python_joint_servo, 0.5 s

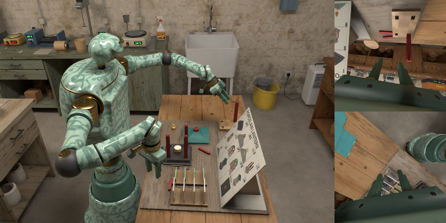R joints 89 81 -74 120 135 -122 28, 374 -387 1064, 0 0 -100, -81 59 0, 40. L joints 92 44 -90 85 79 -61 55, 676 249 1042, 65 -12 -75, 18 98 0, 40. Torso joints 352. Base. Camera 581 -1159 1839, -15 83 -53, 99 15 -4
right.servo_j([1.552, 1.415, -1.290, 2.103, 2.364, -2.126, 0.482])
right.gripper.move(0.040)
left.servo_j([1.611, 0.772, -1.571, 1.477, 1.381, -1.066, 0.968])
left.gripper.move(0.040)
torso.move(0.352)
base.move(0.000, 0.000, 0.000)

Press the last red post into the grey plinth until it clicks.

left.servo_j([1.575, 0.649, -1.559, 1.129, 1.335, -1.047, 1.008])
